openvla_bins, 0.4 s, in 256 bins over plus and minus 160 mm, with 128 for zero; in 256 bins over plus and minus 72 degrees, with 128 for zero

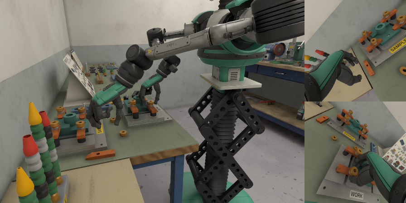R -8 3 886, 1 94 34, -99 7 -15, 33, tips 15 23 125, 24 71 125, 7 71 126, -10 40 65, -22 40 57. L -139 65 578, 1 94 33, 97 -8 22, 38, tips 15 -20 124, 24 -73 125, 6 -73 125, -10 -40 66, -22 -39 59. Base. Camera 381, -1 -94 -33

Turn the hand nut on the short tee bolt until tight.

129 128 128 127 54 101 87 128 128 128 128 128 128 128 128 128 128 128 128 129 128 129 128 128 128 128 128 128 101 128 128 128 128 128 128 128 128 128 128 128 128 128 128 128 128 128 128
